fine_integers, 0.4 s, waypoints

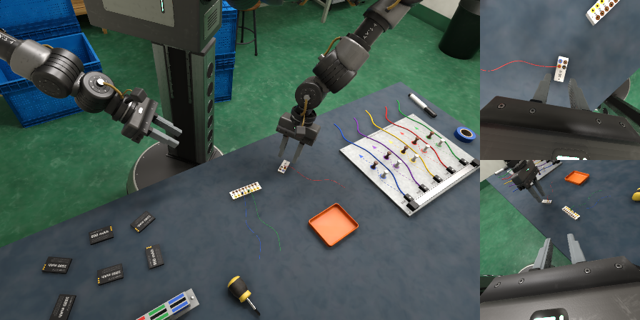R 365 208 924, -21 79 -57, 97 26 0, 30. L 211 495 815, 26 -5 -97, -17 -98 0, 34. Camera 845 503 1502, -63 -15 -76, -32 94 8
36526,20789,92433,-13913,-18057,-7210,2983,21138,49485,81476,30774,-2695,4076,3419

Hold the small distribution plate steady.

36441,20741,92484,-13900,-18062,-7220,2983,21626,49487,79833,30793,-2597,4083,3419
